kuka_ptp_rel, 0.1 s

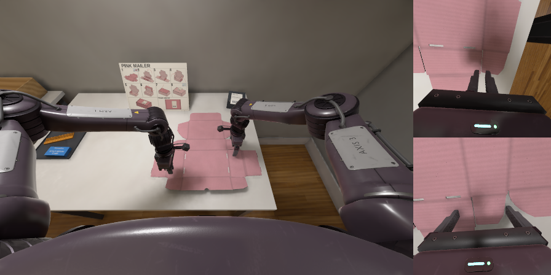R joints 84 17 -123 63 -57 10 49, 551 -153 13, -2 0 -100, 100 2 -2, 109. L joints 92 38 -118 106 -68 5 67, 377 168 79, -20 0 -98, -98 -1 20, 14. Torso joints 768. Base. Head 0 54. Camera 124 1 689, 58 0 -81, 0 -100 0

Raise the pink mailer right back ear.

R: GRIP(103.0)
L: GRIP(9.2)
